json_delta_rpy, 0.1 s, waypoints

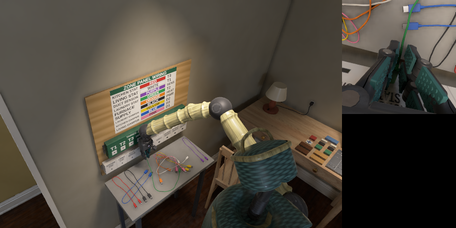R 781 207 135, 6 2 -100, -34 94 0, 12. Camera -235 454 1332, 72 -29 -63, -34 -94 5

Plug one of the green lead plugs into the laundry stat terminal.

{"arm": {"position": {"x": 4.6, "y": 1.1, "z": 0.2}, "rotation": {"roll": 0.4, "pitch": -0.3, "yaw": 0.2}, "grip": 0.00}}
